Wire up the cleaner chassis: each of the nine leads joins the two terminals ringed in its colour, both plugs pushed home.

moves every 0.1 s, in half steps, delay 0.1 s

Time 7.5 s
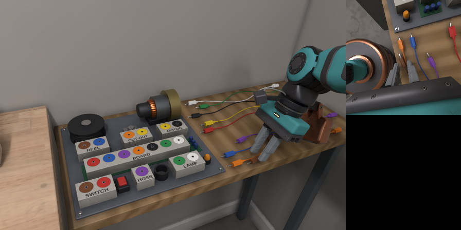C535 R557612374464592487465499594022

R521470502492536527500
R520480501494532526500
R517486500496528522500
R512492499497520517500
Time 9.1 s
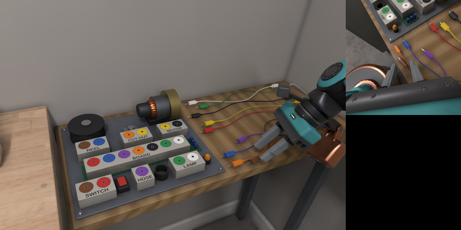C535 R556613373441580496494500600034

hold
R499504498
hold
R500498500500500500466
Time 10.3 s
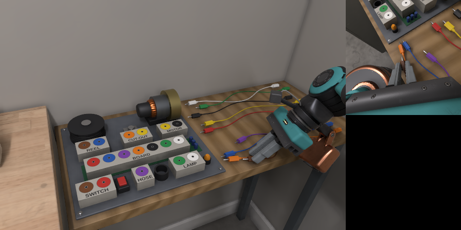C535 R554614374441580497494500600013

R482422540
R480438541
R484460533
R490480517
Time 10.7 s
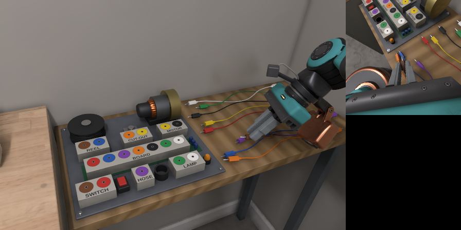C535 R551602380441581496494500600013

hold
hold
hold
R500488486500490497500
R495476469500476493500
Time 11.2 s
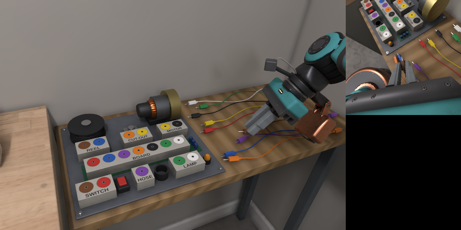C535 R550601382441580496494500600013

R489458446502454486500
R480446431504438482500
R469442422508426480500
R460446420511424477500
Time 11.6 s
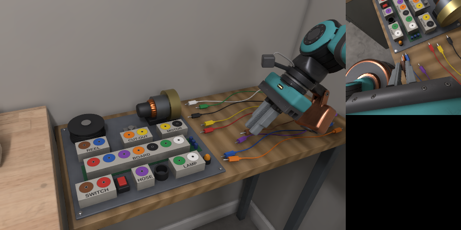C535 R548594373451585483467500594013

R450454425514424478500
R441462431517426478500
R429470435521426481500
R422478438524426483500
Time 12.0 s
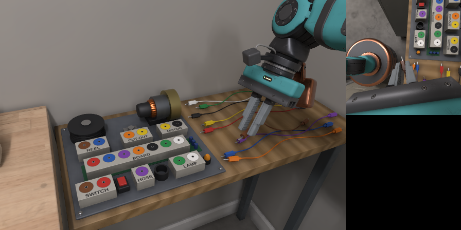C535 R540587361471592474432500573013

R412486445528428485500
R405494452532430487500
R400498466535432490500
R399500476537432493500
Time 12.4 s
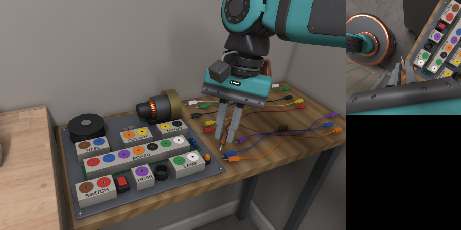C535 R523584351495599484405500531013

R400502490539432497500
R402504501542432500500
R403506512543434506500
R405506521543434511500
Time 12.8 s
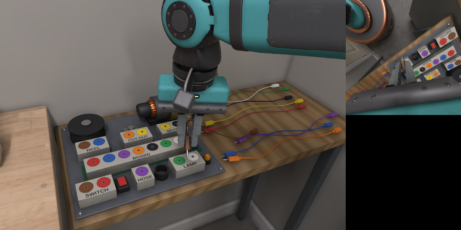C535 R508585349500600504400501495012

R406508533542434517500
R407508542541434520500
R410508549540436525500
R411508554541436530500
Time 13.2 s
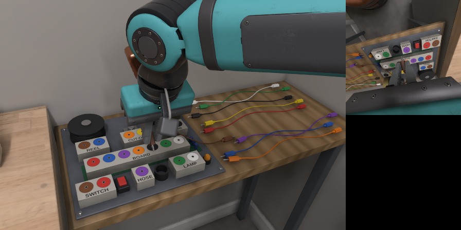C535 R491586354487596526410500455012

R411508558537436535500
R412510560534438537500
R422510553527446535500
R435510546520456532500
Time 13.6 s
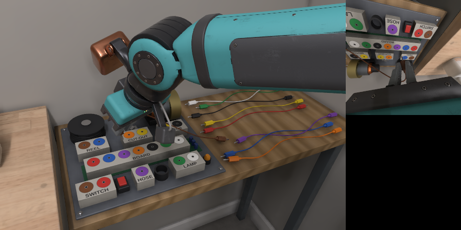C535 R475588363458584536435500424012

R445506539516462530500
R448510534514466530500
R448514530512472528500
R447518523511476526500
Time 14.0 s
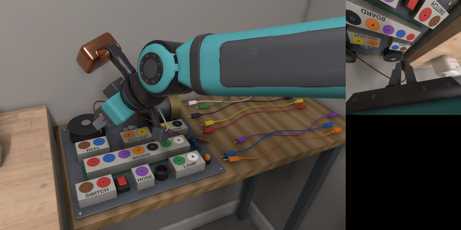C535 R463590370436570530457499410012

R453526516509482523500
R464536508507488517500
R477544502505496511500
R490542500
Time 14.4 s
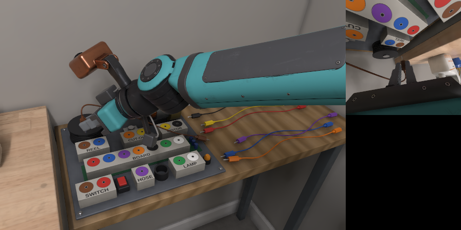C535 R454595374423559525468499405012

R499534498
R502524499
R503512498
hold
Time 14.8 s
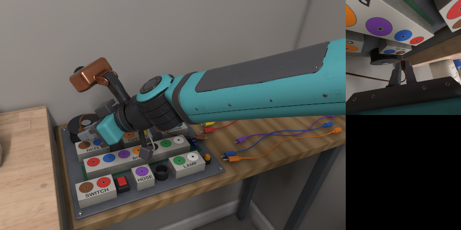C535 R453602374422557526468500405012

hold
R502496499
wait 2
R500500500499500498500
R501504502499500496500
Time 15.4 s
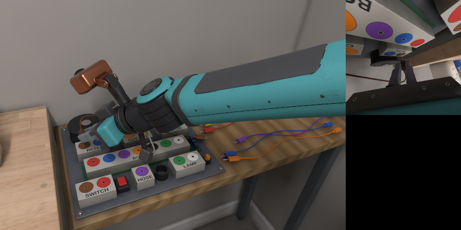C535 R453603374422557526468500405012

R501506502
R500508500
R502508499499500498500
R502510499
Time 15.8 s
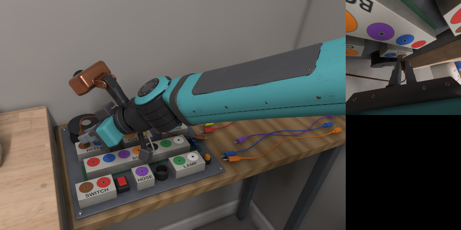C535 R453604374423559526468500405012

hold
R502504499
hold
hold
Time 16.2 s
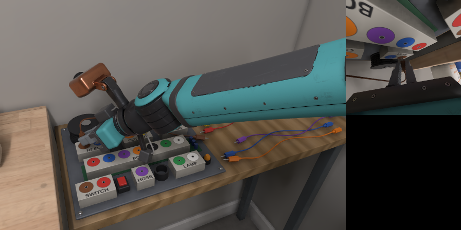C535 R453605374423559526468500405012

R502512499
R502520499
R502528499
R502526499
R502526499
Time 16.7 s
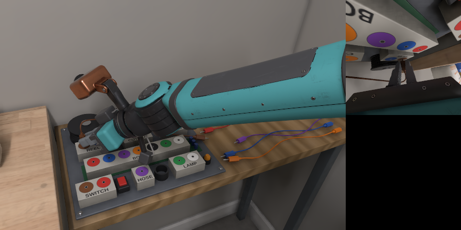C535 R453606374423558526468500405012

hold
R500510497
R500502497
R500498497
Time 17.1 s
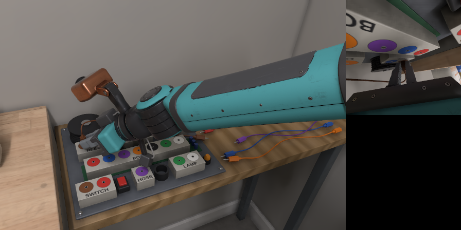C535 R453608374422558526468500405012

R500494497
hold
hold
hold
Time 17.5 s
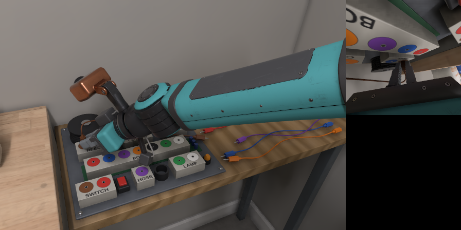C535 R453608374424559525468500405012

R500494497500498503512
hold
hold
R502496499500500500500
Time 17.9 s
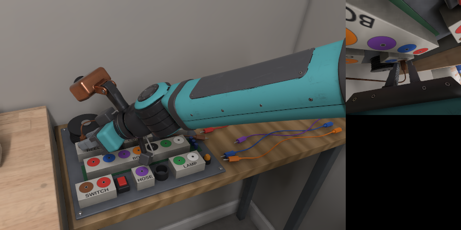C535 R452607374423559525469500405024

R510488497
R524474493
R547458486499496496500
R572446483495490486500
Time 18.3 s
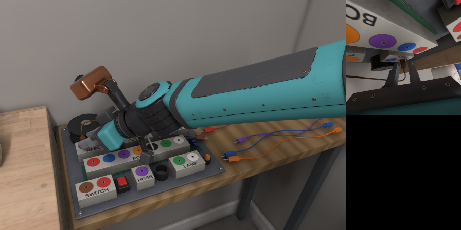C535 R454606374423559525469500405024

R594446487493482473500
R617462503490476455500
R633480518489474439500
R647494531489472429500
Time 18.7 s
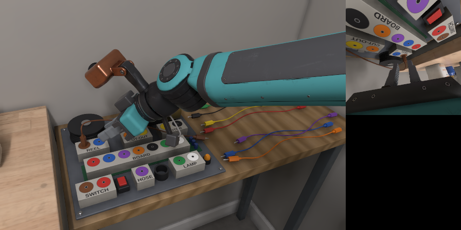C535 R468598372430569516478500402024

R651498537490472424500
R651500537493472421500
R644500537496474419500
R634502533501476418500
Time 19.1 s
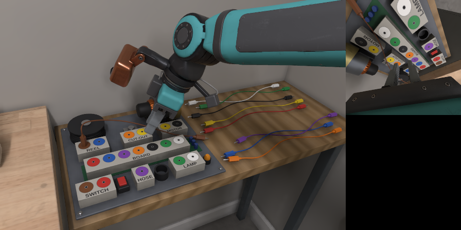C535 R493597377464593502495500400024

R617504530503476422500
R595506523503480429500
R572508518504482440500
R545510512504488458500
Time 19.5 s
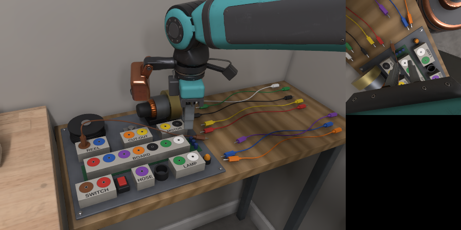C535 R515598383509600501509500400024

R526510506505492472500
R513508501
hold
hold
